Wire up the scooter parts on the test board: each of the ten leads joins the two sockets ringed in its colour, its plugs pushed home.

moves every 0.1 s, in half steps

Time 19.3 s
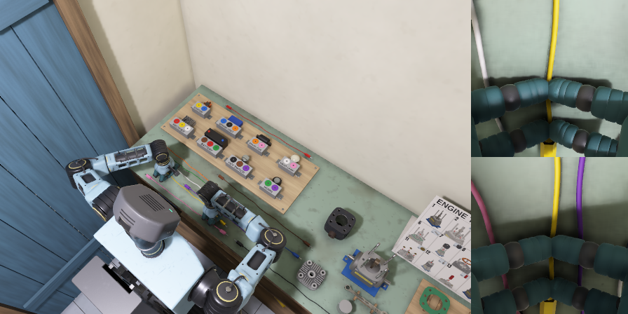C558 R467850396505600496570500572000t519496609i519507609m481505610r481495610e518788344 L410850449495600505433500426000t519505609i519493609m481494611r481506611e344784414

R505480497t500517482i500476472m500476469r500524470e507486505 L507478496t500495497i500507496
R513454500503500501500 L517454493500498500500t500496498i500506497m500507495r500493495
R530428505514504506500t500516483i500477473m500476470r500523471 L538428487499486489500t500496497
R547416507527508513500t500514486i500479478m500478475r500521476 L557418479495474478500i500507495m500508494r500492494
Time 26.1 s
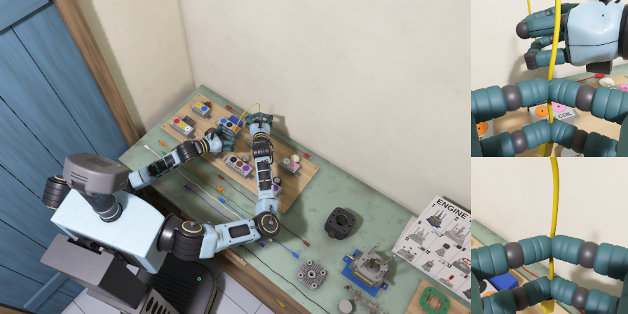C558 R514798490498521598600500502000t519496609i519507609m481506610r481495610e512787359 L489798465584521550551500414000t519505609i519494610m481495610r481506611e374811412

B502557565
B502551556
B503541546
B503529534
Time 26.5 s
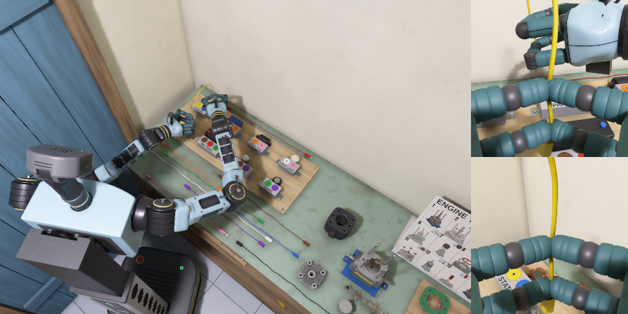C558 R461797519480521596598500520000t519496609i519507609m481506610r481495610e487787388 L441797490573520565566500425000t519505609i519494610m481495610r481506611e342811416

B501517520
hold
hold
hold
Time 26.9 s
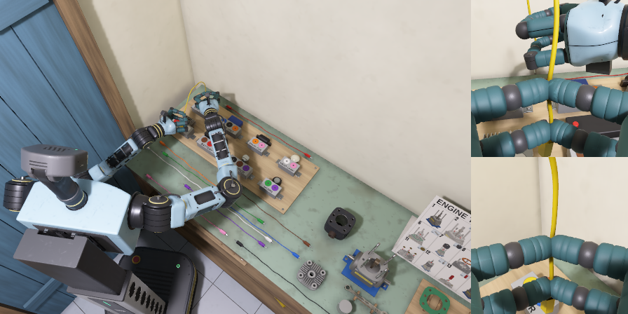C558 R456798522478520595598500522000t519496609i519507609m481506610r481495610e481787393 L436798492572521566568501427000t519505609i519494610m481495610r481506611e335811417

hold
hold
hold
hold
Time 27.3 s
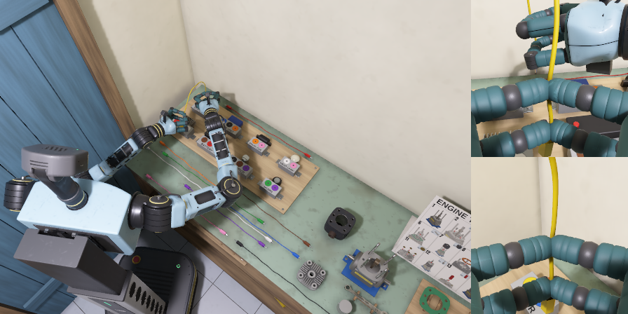C558 R456798522478520595597500522000t519496609i519507609m481506610r481495610e481787393 L436798492572521567568500427000t519505609i519494610m481495610r481506611e335811417

hold
hold
hold
hold
R482502516500502500500 L486504516500498500500
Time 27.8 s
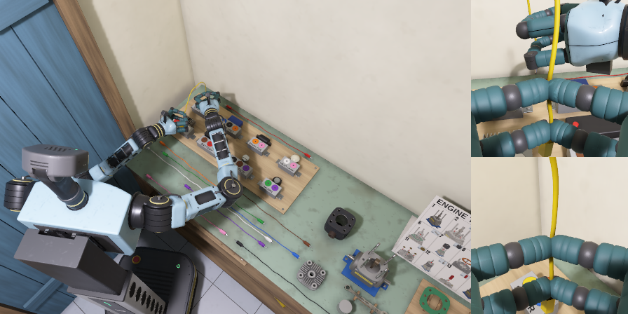C558 R456798522478520595597500522000t519496609i519507609m481506610r481495610e481787393 L437798492572521567568501427000t519505609i519494610m481495610r481506611e335811417

R466508538500506500500 L474510536500494500500
R448520565500516500500 L462522561500482500500
R441532581500524500500t500511490i500482484m500482482r500517483 L457534577500472500500e513492502
R442546583500524500500t500513488i500480481m500480479r500519480 L463544576499474498500t500489491i500516486m500517485r500483484e510488511
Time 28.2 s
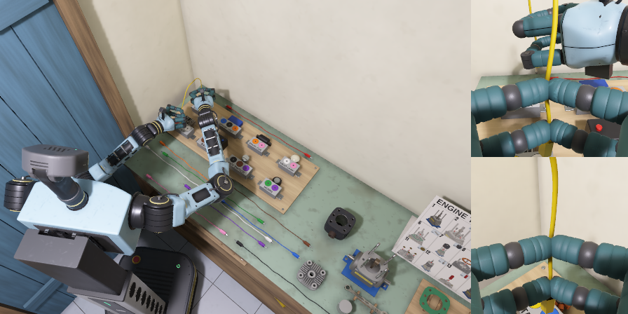C558 R450801531485520597599500516000t519496609i519507609m481506610r481495610e470793402 L431801501566521572574500432000t519505609i519494610m481495610r481506611e335810417

R449556574t500514486i500478477m500478475r500521476 L470552568t500487488i500519482m500519481r500481480e505484518
R458558558499506498500t500516484i500477474m500476472r500523473 L484552551t500486486i500521479m500521478r500478477e503484519
R472550542499498498500t500517482i500476471m500475468r500524469 L492548536500500500500t500484484i500522475m500522474r500477473
R485538524t500517481i500475469m500475466r500524467 L499538521t500483482i500524472m500524471r500476470
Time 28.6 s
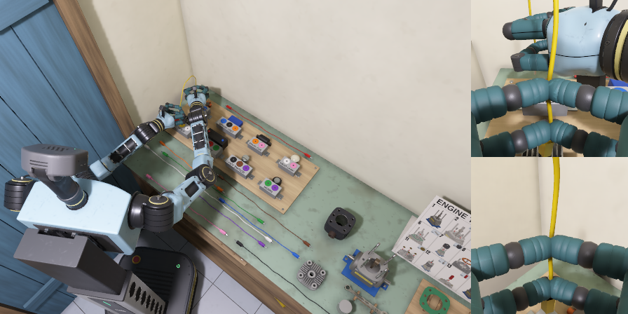C558 R442810543490521597599500510000t519496609i519506609m481505610r481496610e455794413 L428810511561521576578500437000t519505609i519494609m481495610r481505610e336808420

R496526513 L501526511t500485484i500522476m500522475r500477474
Rt500517482i500476471m500475468r500524469 L502514504t500487488i500519482m500519481r500480480
R497504499500502500500t500515485i500478476m500477474r500522475 Lt500489491i500516486m500516485r500483484
Rt500513488i500481481m500480479r500519480 Lt500490491i500515487m500515486r500484485
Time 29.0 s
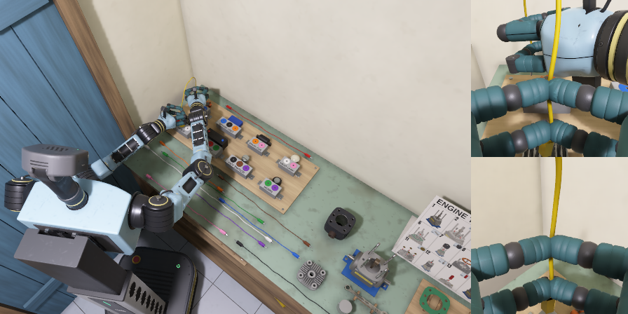C558 R442814545489521597599500511000t519496609i519506609m481505610r481496610e453791415 L429814513562521576578500437000t519505609i519494609m481495610r481505611e337807421

Rt500510491i500484485m500483483r500516484
Rt500509492i500485487m500484485r500515486
hold
R499506489 L495506494
